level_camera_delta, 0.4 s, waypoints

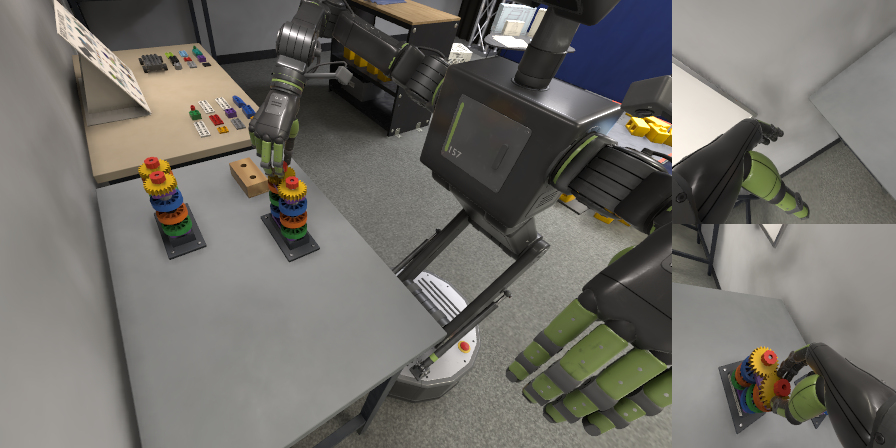R -83 384 539, -1 100 0, -34 0 -94, 28, tips 15 25 124, 23 68 125, 6 68 125, -10 40 66, -21 39 59. L 221 256 121, 0 100 0, 85 0 53, 96, tips 15 12 123, 21 -106 124, 4 -106 125, -13 -107 122, -28 -104 102. Base. Camera 565, 5 71 70, 100 -7 0

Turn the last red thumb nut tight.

R501499500500500500495t500504500i500496500m500495500r500500500l500500500 L500500500 B500500500
